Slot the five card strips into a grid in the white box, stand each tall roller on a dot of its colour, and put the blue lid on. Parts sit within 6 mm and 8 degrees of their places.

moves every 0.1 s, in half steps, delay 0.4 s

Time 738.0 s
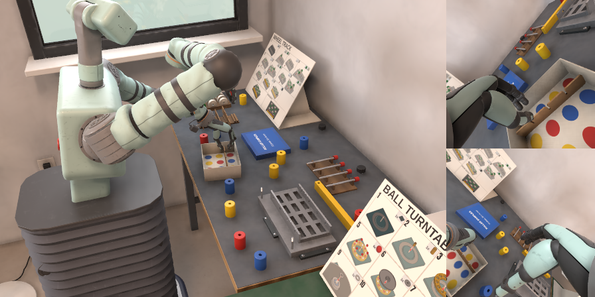C532 R487644555500600500596500528081t513490603i518589604m503590605e492589480 L491700583507600498401507491013t513474605i518448606m503448605e419676637

L500502608503496503500
L500502608503494503500
L500502608502494504500
L501502606502496504500
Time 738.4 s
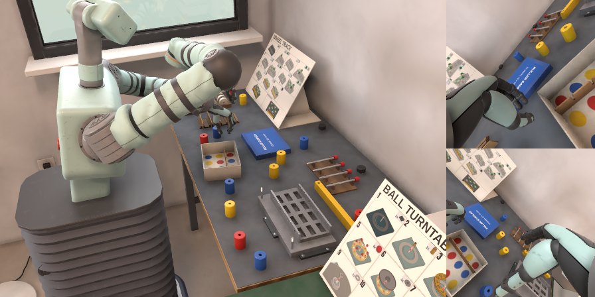C532 R487644555500600500596500528081t513490603i518589604m503590605e492589480 L491697605505600498401504488017t512476605i518446606m503446605e409666648

L501500606503496503500
L499500607502494501500
L498500604502494501500
L499500597
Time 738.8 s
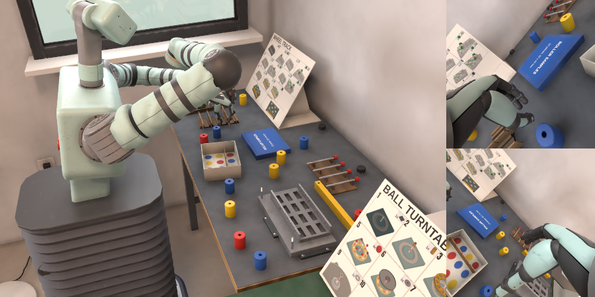C532 R487644555500600500596500528081t513490603i518589604m503590605e493589480 L491699630502600499401502484017t512476605i518446606m503446605e399656654

L500500574502498501500
L500498547
L499496520
hold
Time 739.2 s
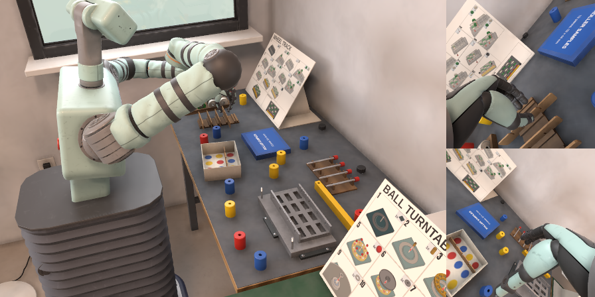C532 R487644555500600500596500528081t513490603i518589604m503590605e493589480 L491699654501600499402500481017t512476605i518446606m503446605e395650656

hold
hold
L498498499
L498506499
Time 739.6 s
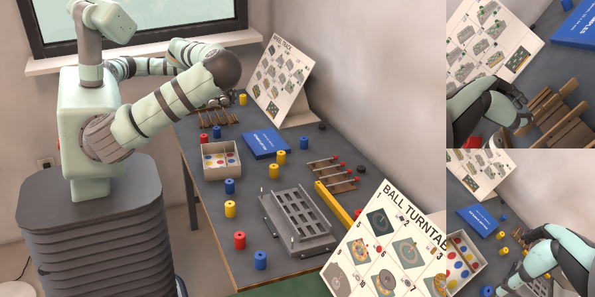C532 R487644555500600500596500528081t513490603i518589604m503590605e493589480 L491700663500600499402500480017t512476605i518446606m503446605e395649657

L500520497
L500530497503500500500t500494500i500506500m500505500
L500532497
L498522496i500506500m500505500
L497508497500500500500t500495500i500506500m500505500
